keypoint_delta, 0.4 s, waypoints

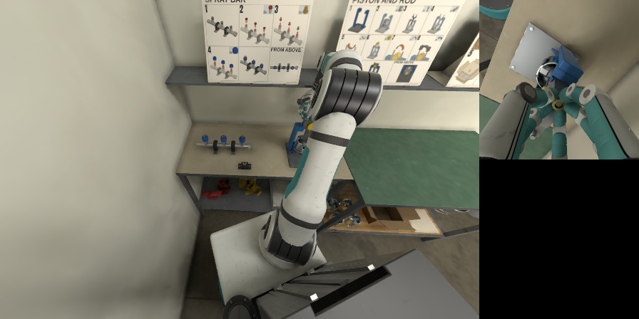R 342 513 660, 0 100 -1, 40 1 92, 13, tips 0 -15 146, 13 -4 146, 8 11 146, -8 12 146, -15 -5 146. Base. Camera 771, 0 80 61, 100 0 0

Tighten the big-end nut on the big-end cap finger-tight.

R501499500493500522504500477t500507496i490505494m492492494r506490494l512502494 B500500500
